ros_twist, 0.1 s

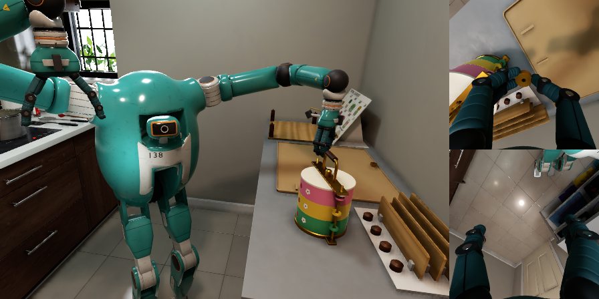R 288 -301 357, 0 0 -100, 0 100 0, 126, tips 0 -75 146, 12 74 147, -12 74 147. L 467 430 183, -1 0 -100, -20 98 0, 17, tips 0 19 145, 12 -14 146, -12 -17 146. Base. Camera 992 -353 519, -76 54 -36, 57 82 3

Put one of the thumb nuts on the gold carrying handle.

right_twist: {linear: {x: 0.000, y: 0.000, z: 0.000}, angular: {x: 0.00, y: 0.00, z: 0.00}}
right_gripper: {position: 0.126}
right_thumb: {thumb_x: 0.000, thumb_y: 0.000, thumb_z: 0.000}
right_index: {index_x: 0.000, index_y: 0.000, index_z: 0.000}
right_middle: {middle_x: 0.000, middle_y: 0.000, middle_z: 0.000}
left_twist: {linear: {x: 0.101, y: -0.156, z: 0.081}, angular: {x: 0.00, y: -0.07, z: 0.54}}
left_gripper: {position: 0.002}
left_thumb: {thumb_x: 0.000, thumb_y: 0.000, thumb_z: 0.000}
left_index: {index_x: 0.000, index_y: 0.000, index_z: 0.000}
left_middle: {middle_x: 0.000, middle_y: 0.000, middle_z: 0.000}
cmd_vel: {linear: {x: 0.000, y: 0.000}, angular: {z: 0.00}}
